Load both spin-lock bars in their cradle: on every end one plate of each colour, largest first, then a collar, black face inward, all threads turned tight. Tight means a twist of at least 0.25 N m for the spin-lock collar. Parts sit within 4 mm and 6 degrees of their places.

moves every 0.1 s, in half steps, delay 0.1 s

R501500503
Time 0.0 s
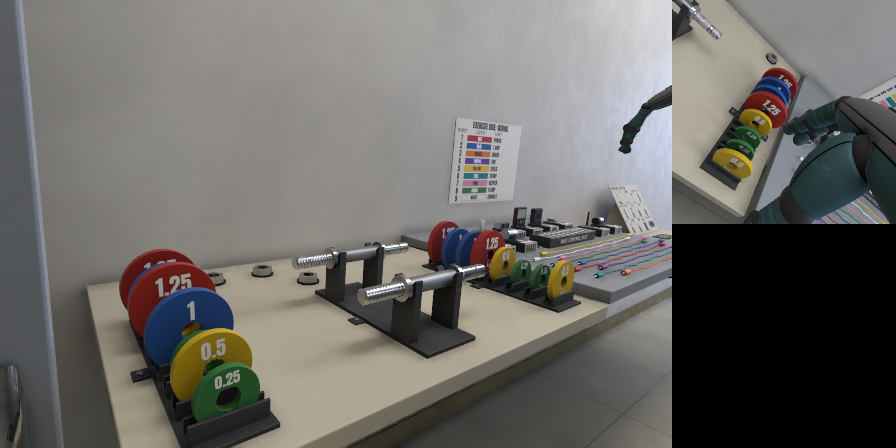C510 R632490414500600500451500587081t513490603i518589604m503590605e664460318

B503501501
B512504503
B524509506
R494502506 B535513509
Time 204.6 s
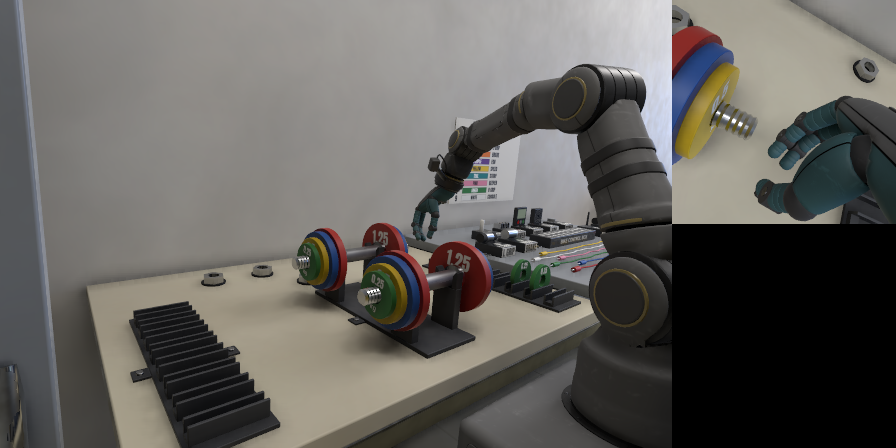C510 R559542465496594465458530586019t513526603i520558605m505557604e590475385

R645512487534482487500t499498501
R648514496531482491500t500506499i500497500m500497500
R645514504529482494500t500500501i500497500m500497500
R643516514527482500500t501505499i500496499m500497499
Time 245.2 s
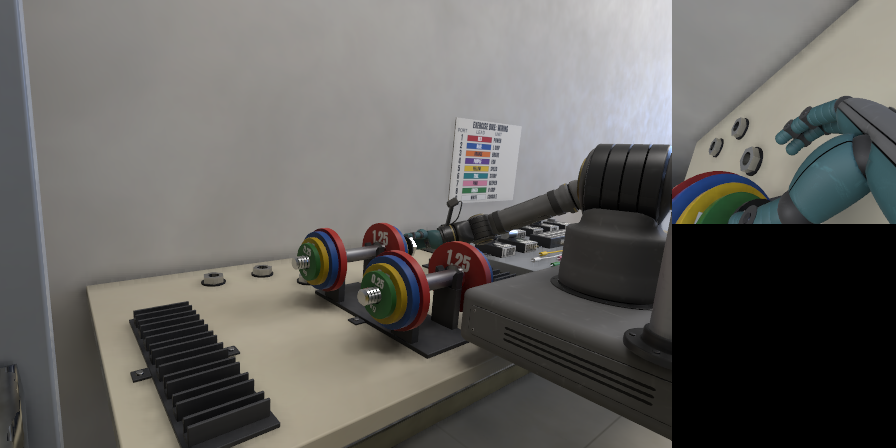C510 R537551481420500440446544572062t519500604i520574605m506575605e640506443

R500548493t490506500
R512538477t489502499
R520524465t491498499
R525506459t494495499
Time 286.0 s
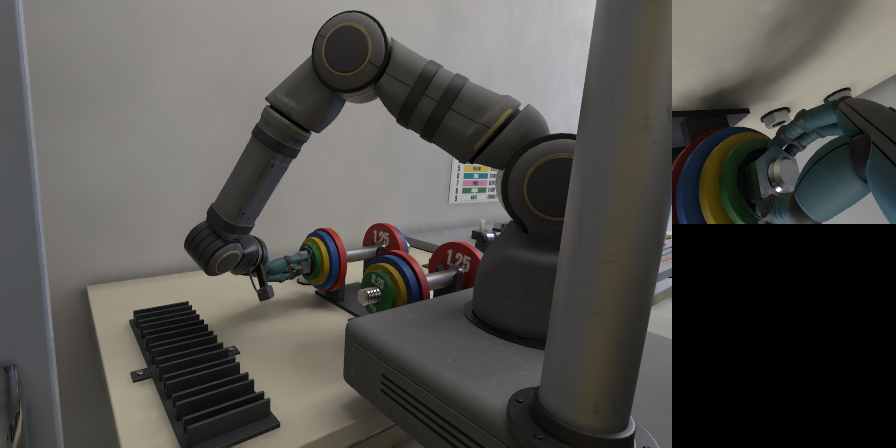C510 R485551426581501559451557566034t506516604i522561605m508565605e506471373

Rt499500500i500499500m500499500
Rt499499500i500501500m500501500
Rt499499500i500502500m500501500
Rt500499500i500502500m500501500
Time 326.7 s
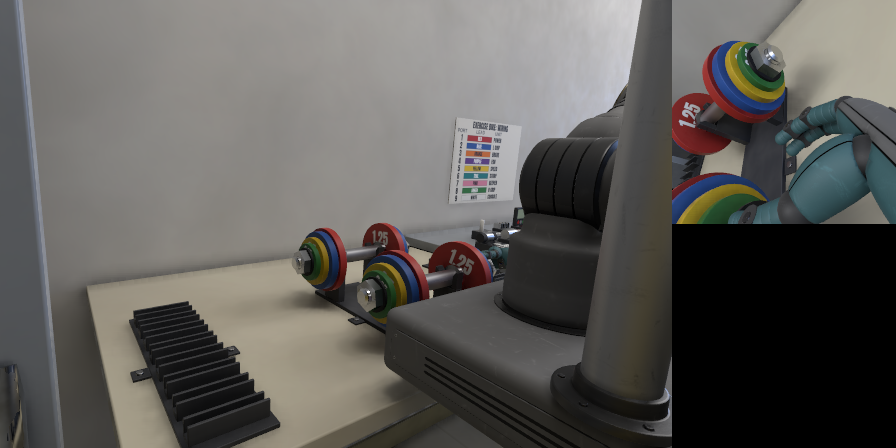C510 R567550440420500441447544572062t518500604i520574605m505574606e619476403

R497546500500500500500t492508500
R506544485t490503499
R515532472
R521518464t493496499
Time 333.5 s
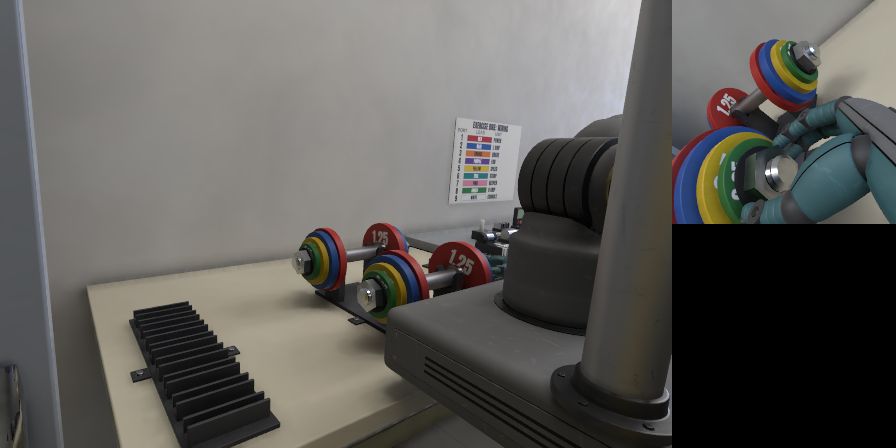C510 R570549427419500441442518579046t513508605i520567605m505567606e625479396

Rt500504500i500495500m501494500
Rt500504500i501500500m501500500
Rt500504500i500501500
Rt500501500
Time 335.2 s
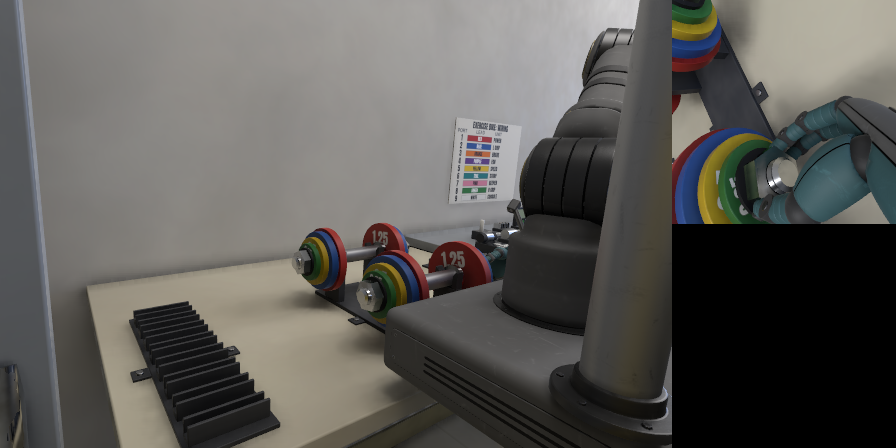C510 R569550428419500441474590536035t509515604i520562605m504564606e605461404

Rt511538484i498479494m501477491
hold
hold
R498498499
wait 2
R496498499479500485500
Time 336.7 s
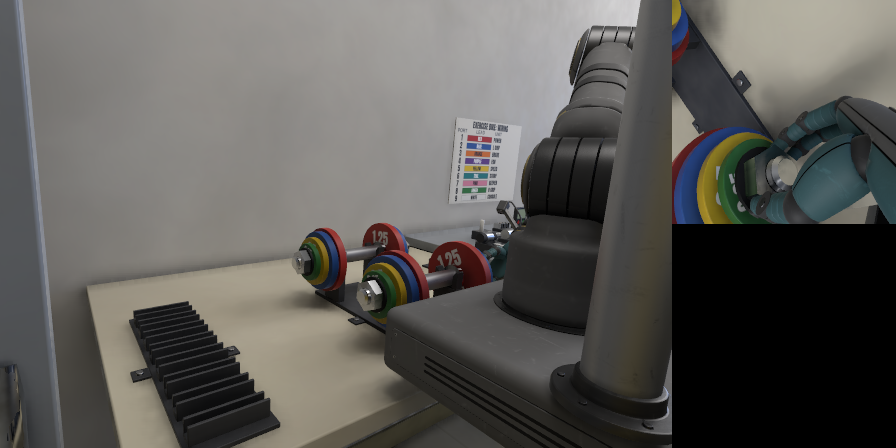C510 R569550428419501441486597521035t511515604i519562606m503564606e601460406

Rt511538484m501477490
hold
Rt506531489i499482495m501482493
Rt502513498i500493499m500493498
Rt500499500i500501500m499500500
Ri500501500m499501500
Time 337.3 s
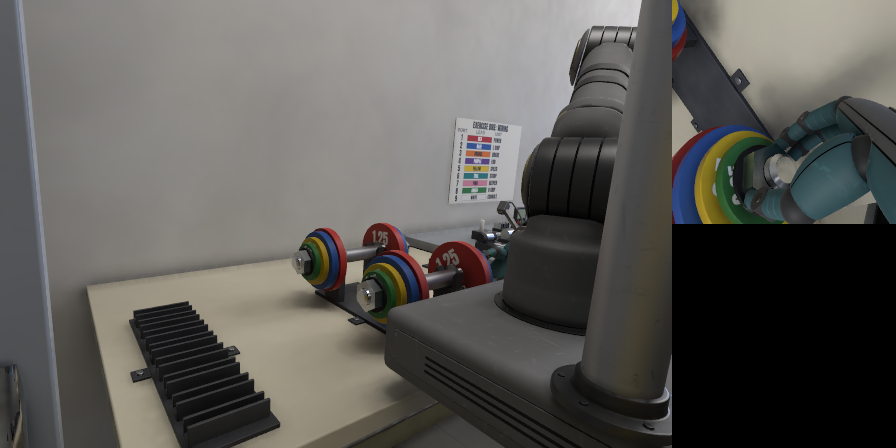C510 R569550427419501441486597520036t515515604i519564606m504564606e601460406

Rt501498500i500501500m499501500
Rt501498500i500501500m499501500
Rt500495500i500504500m500504500
Rt499490499i500510499m501510499
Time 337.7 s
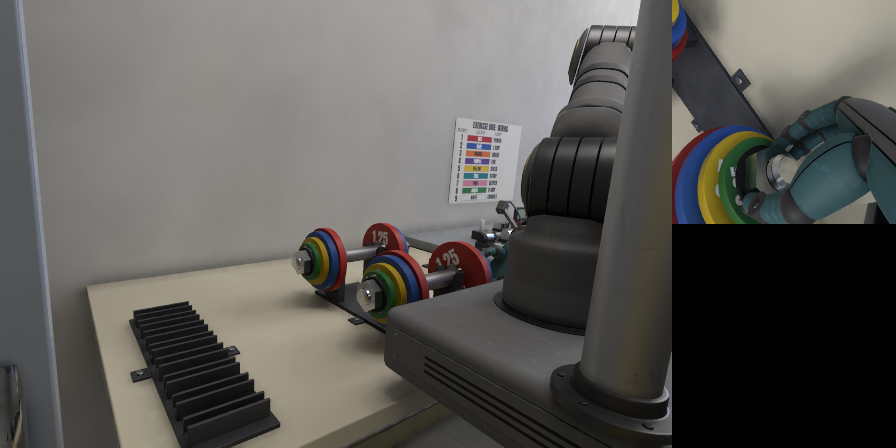C510 R569550427419501441487597519042t516512605i519567606m502567606e600459406

Rt498492500i501510500m502510499
Rt498496500i501505500m502504499
R500500500503500502500i501499500m502499500
R501500498526500521500t499501500m501497500
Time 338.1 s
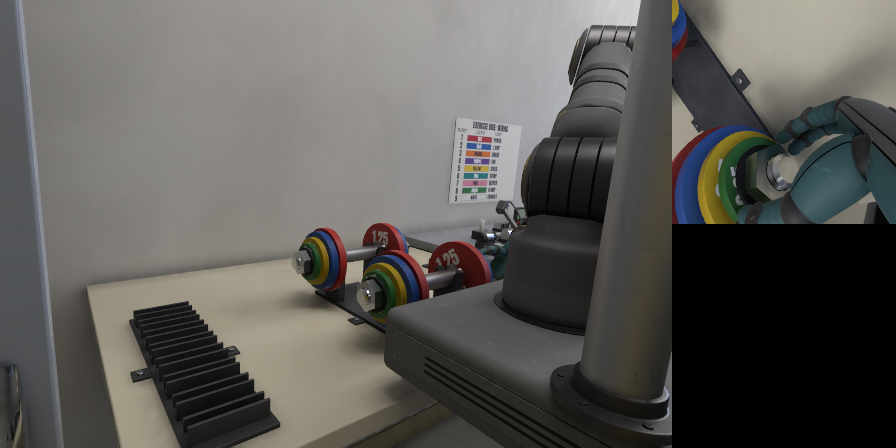C510 R569550427419501441486597520057t514505604i520575606m505575605e600459406

R503498500556498542500t499501500e556520474
R503498500578500559500
R502498501587500565500t499503500i500498500m500498500
R500498500588502566500t500506500m500498500
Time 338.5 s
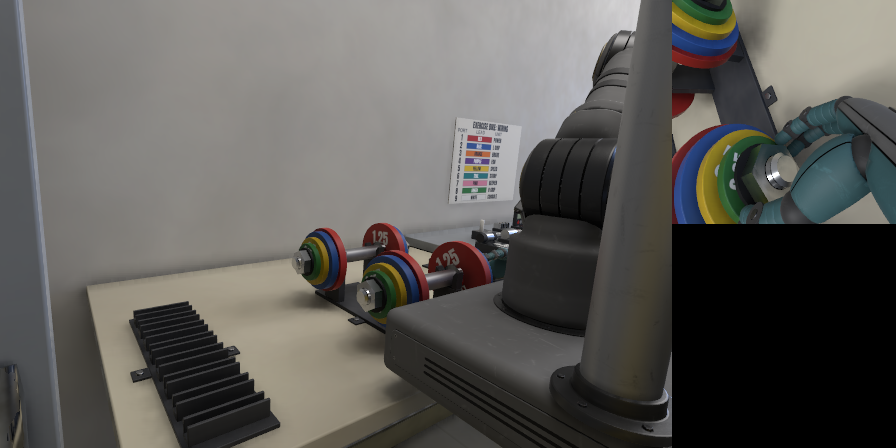C510 R569549427420500440462578550055t513506604i520573605m505573605e608462402

R500496503586502562500t500502500
R499496502562502544500t500505500i500495500m500495500
R499496502532502523500t500505500m500495500
R499498502510500507500i500495500m500495500
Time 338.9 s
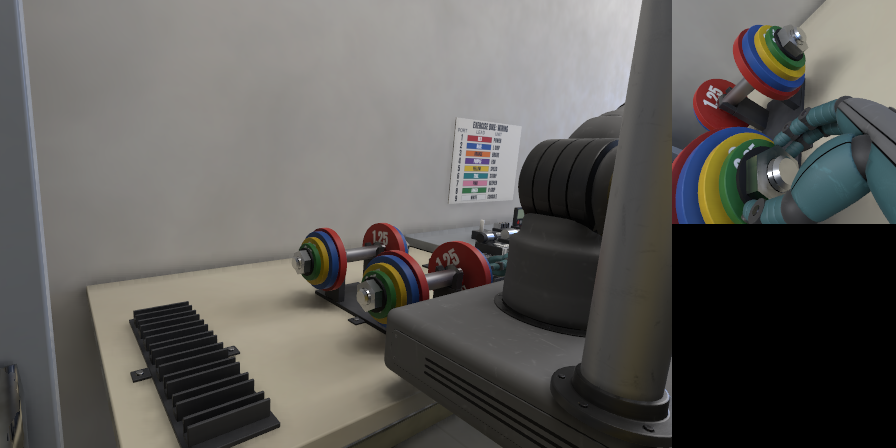C510 R569549427419500441444531577047t513510604i520569605m505570605e622474397

Rt500504500i500495500m500495500
Rt500504500i500495500m500495500
Rt499500500i500495500m501500500
Rt500512498i500494499m500494498
Rt502527492i499487497m500487495
Rt504539485i498481495m499480493
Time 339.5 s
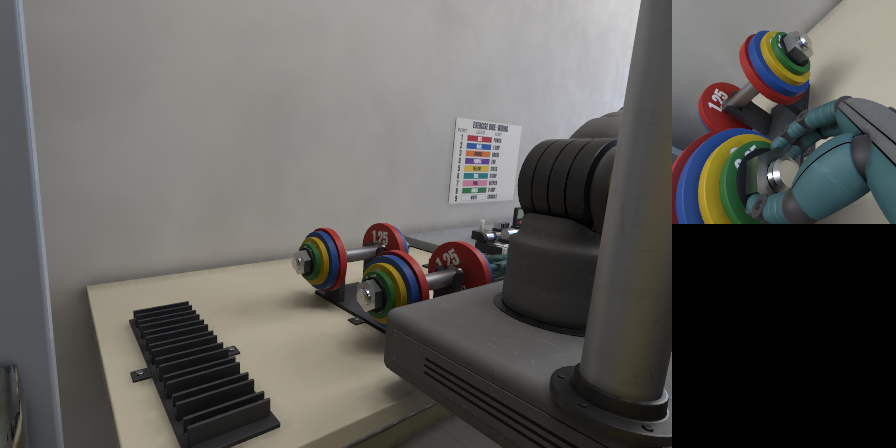C510 R569549427419500441443529577036t513516604i520564605m505565605e623475397

R499500502497500498500
R499500502477500484500t504538484i498479494m499479493
R499502502453500466500
R497502500436500452500
R497504500428500446500t509538484i497481495
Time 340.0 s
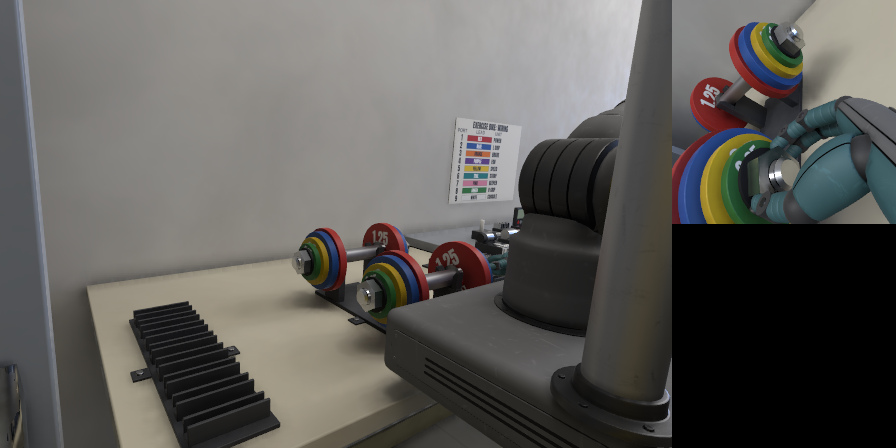C510 R569549427419499441446542573035t509516604i521563605m506565605e620471398

R497504500426500445500
R498504499426500445500t517539484i497484496m497476492
R501504498425500444500
R500504497425498444500t521539483m496476491
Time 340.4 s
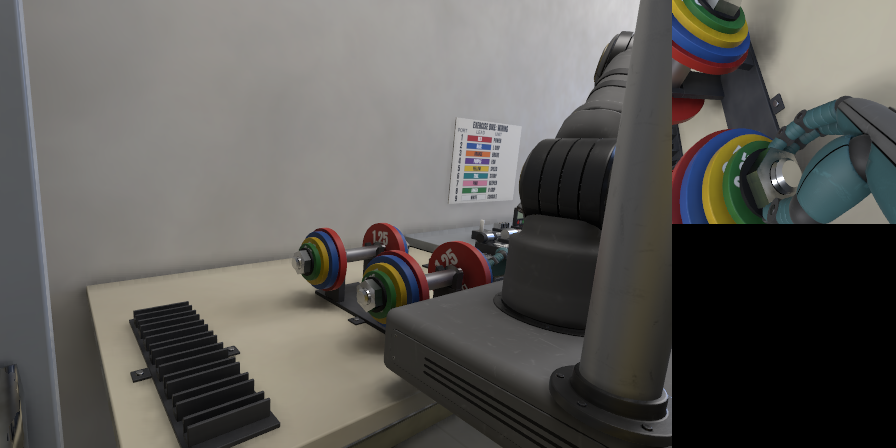C510 R569549428419500441470586541035t504516604i521561605m508566606e605461404

R498502499425498444500
R498502499426498445500e453502535
R498502499426500445500t514539483i496482495
R498500499430500447500
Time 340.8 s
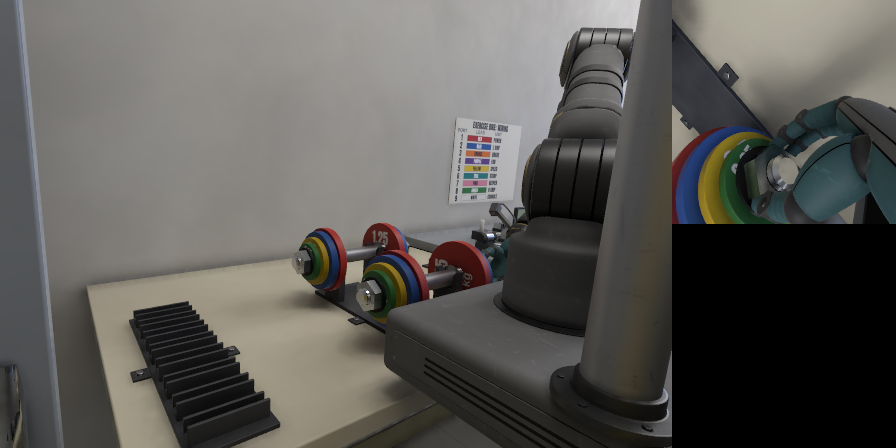C510 R569550428419500441503600497036t513516604i521563605m506566606e595461410

R497500500449500461500i497479494
hold
Rt505538483m500479492
hold
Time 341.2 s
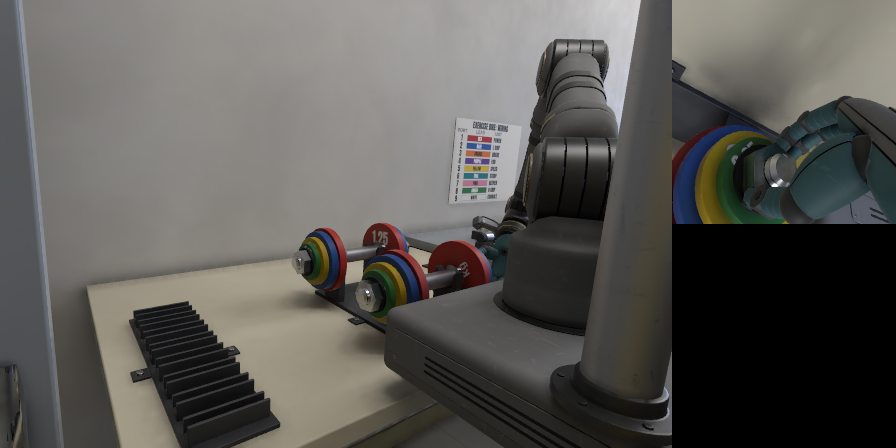C510 R569550427419501441523593470035t517516604i519564605m504565605e592463413

hold
R497500500478500486500
R497500500464500474500t504538484
R497500500466498475500
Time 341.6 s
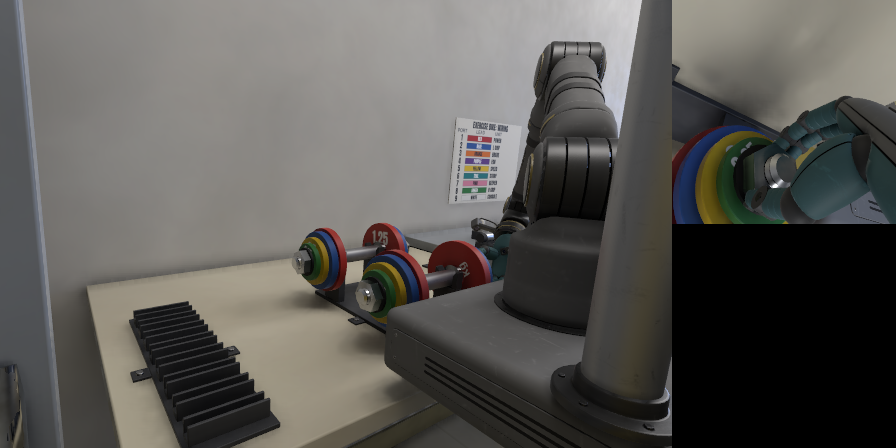C510 R569550427419500441529588461036t513516604i519563605m505566606e590464415

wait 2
Rt512538484i498481495m498476491
hold
Rt510530490i498485496m498482494
Rt503511498i499495499m500493498
Rt500499500i500501500m501500500
Rt500499500i500501500m500501500
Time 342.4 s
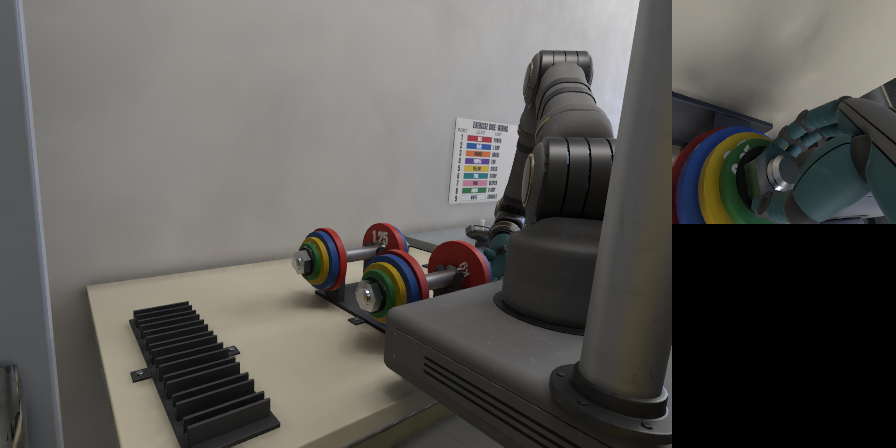C510 R569550428420501441534583455037t510515604i520563605m506567606e589466417

Rt500499500i500502500m500502500
Rt501498500i499502500m499502500
Rt501495500i499506500m499504500
Rt503488499i500511500m499510499
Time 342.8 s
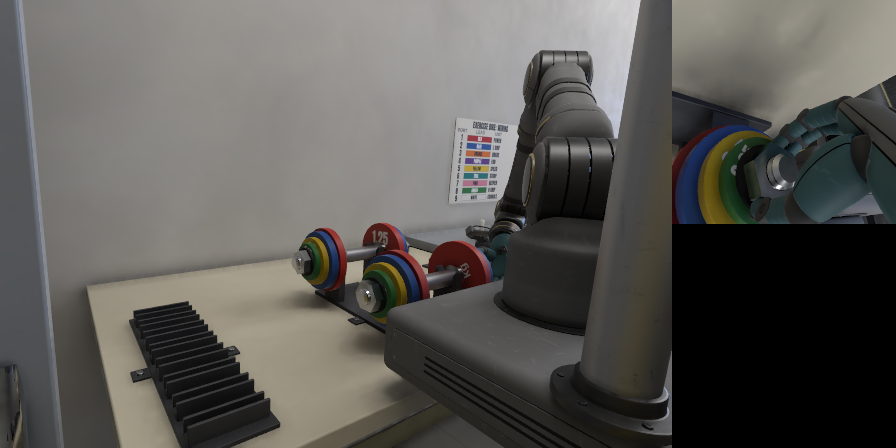C510 R569550427420500440534582455042t509513604i520566605m507570606e589466417

Rt502492500i500508500m499508499
Rt502496500i500504500m500503499
Ri500498500m500498500
Ri500498500m500495500
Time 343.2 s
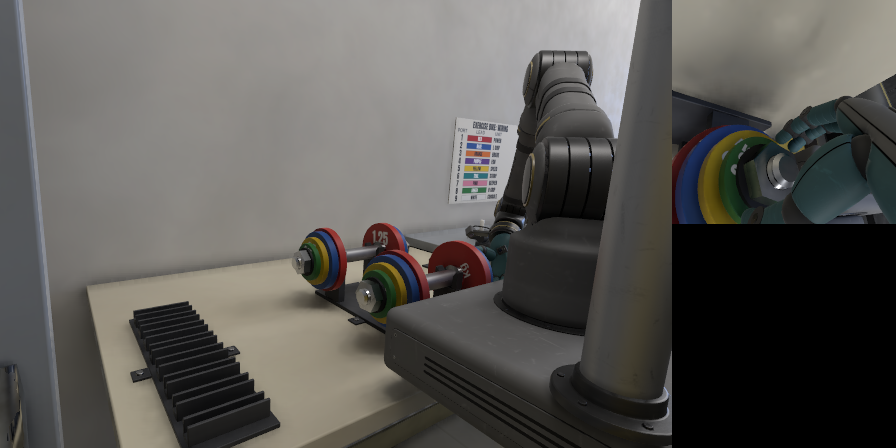C510 R569550427420500440534582454058t512505604i520574605m506577605e589466417

hold
Rt500501500m500497500
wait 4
R499500502
hold
hold
R500500500
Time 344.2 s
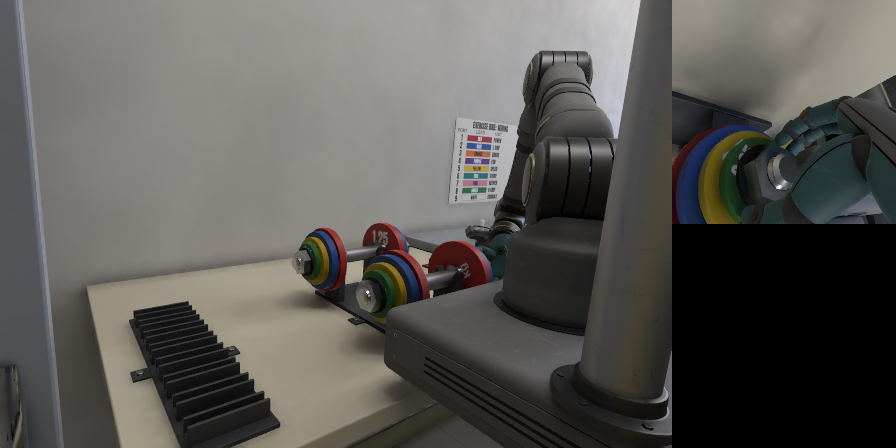C510 R569550427420500440534582454054t512506604i520573605m506573605e589466417

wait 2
R523498516
R543490533
R549458538
R539420531
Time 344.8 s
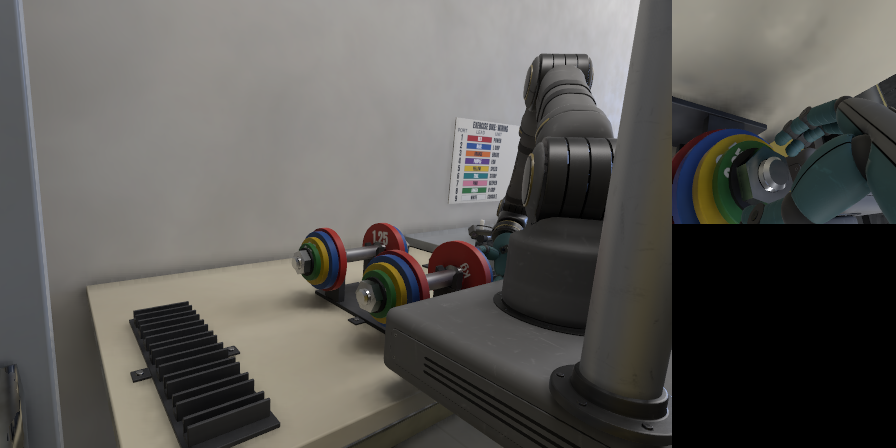C510 R574549431420500440534582454054t512506604i520573605m506573605e590467418

R525384520
R518374513
R523396516
R531434522
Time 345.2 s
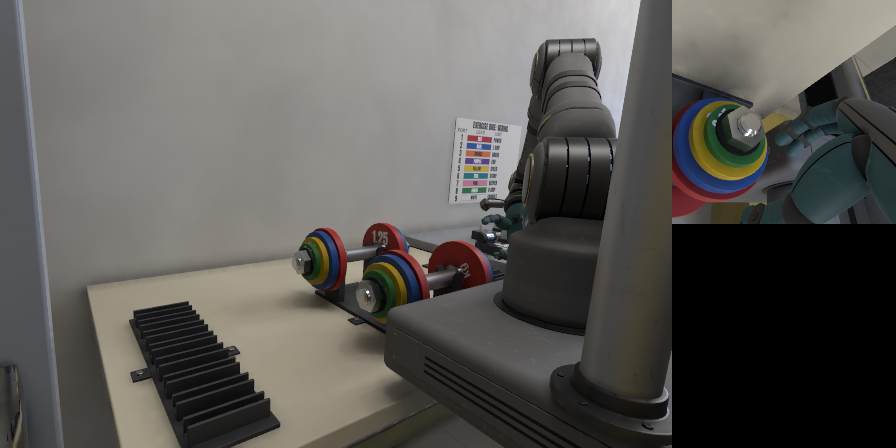C510 R578529435420501441534582455054t512506604i520573605m506573605e589459411

R526468519
R512488511
hold
hold
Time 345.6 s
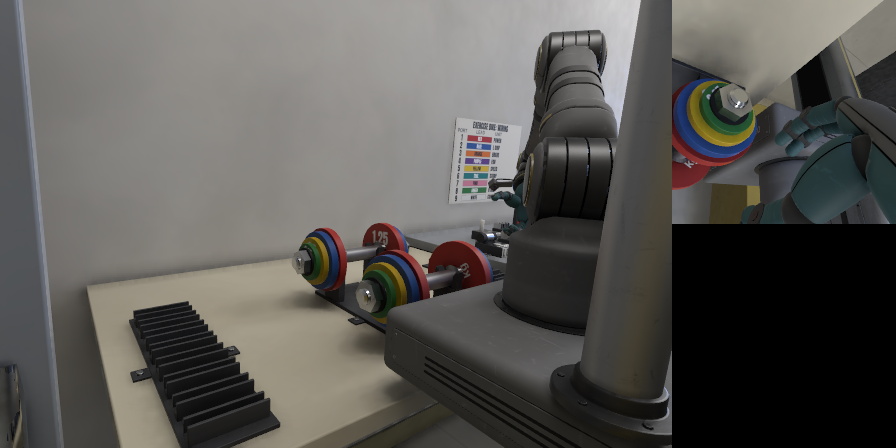C510 R582523437420501441534582455054t512506604i520573605m506573605e590460412

hold
hold
hold
hold
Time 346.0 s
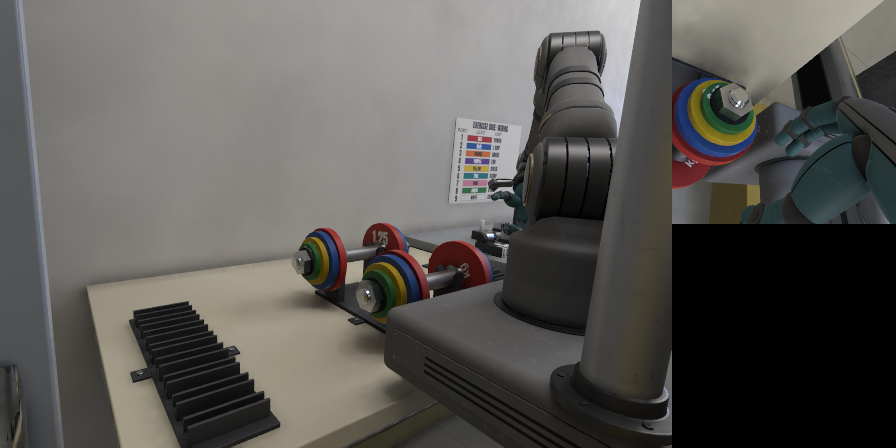C510 R582523437420500440534582455054t512506604i520573605m506573605e590460412

hold
hold
hold
hold
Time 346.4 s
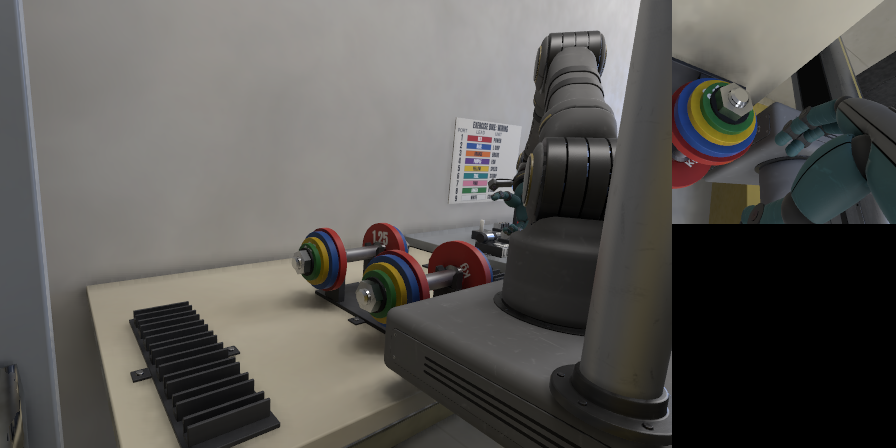C510 R582523437420500440534582454054t512506604i520573605m506573605e590460412

done
